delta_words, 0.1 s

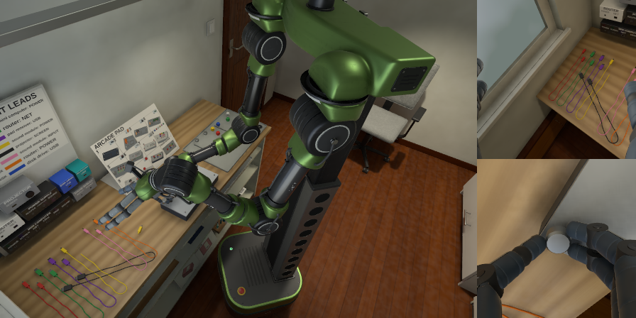R -282 1118 791, 0 100 0, 98 0 18, 19, tips 0 -18 146, 12 17 147, -12 18 147. L -293 662 443, -81 53 -25, -7 34 94, 126, tips 0 75 145, 12 -75 147, -12 -74 146. Base. Camera 1184, 5 72 70, 100 -7 0

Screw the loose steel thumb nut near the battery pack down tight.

R right 1 down 1 away 1 cw 16 close 17t500509496i500491497m500494497 Lt500499500i500500500m500500500 B500500500
